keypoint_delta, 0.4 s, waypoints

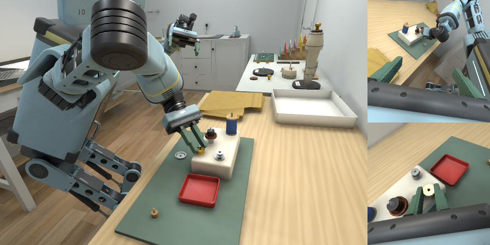R 21 340 514, 45 61 -66, -83 1 -56, 23. L -10 139 966, -6 44 -90, -95 -29 -8, 110. Camera 420, -3 45 89, 100 6 0

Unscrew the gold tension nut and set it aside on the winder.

R502499500510504508483504492 L501500500
